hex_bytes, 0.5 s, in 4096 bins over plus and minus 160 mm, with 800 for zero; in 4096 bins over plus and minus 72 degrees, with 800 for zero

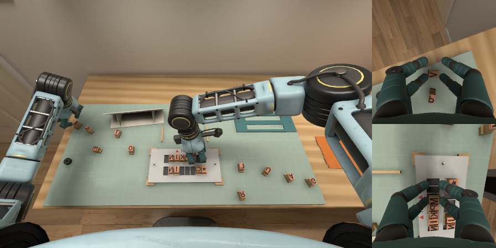R 44 566 236, 24 96 -10, 1 -11 -99, 15, tips 19 -16 131, 19 16 131, -19 17 131, -19 -17 131. L -455 560 386, -40 91 14, 34 0 94, 24, tips 19 21 130, 19 -19 129, -19 -19 129, -19 19 130. Base. Head 0 57. Camera 1429, 0 84 54, 100 0 0

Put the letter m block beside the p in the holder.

7F97ED83384687F81FDBA80080080080080080080080080080080F8017AE8068AF7F98017F0B7C800800800800800800800800800800800800800800800800800
